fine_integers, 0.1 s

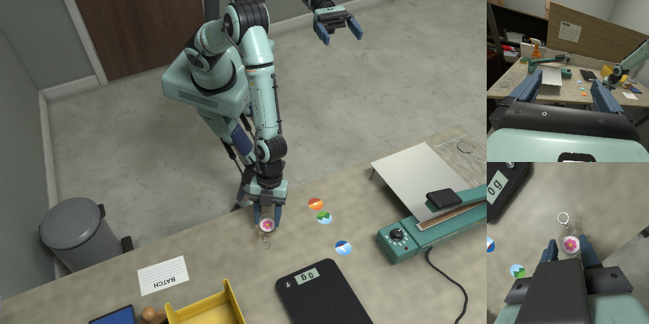R 289 -540 47, 6 -33 -94, -98 -19 0, 44. L 341 -19 311, 60 -80 -7, -79 -60 5, 94. Camera 505 -1073 968, -30 58 -76, 92 38 -7
28866,-54002,4733,22323,-18515,3884,4383,34133,-1896,31066,17427,-8108,15830,9400

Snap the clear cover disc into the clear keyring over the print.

28666,-53821,3089,22323,-18515,3883,4266,34136,-1896,31064,17427,-8109,15829,9400
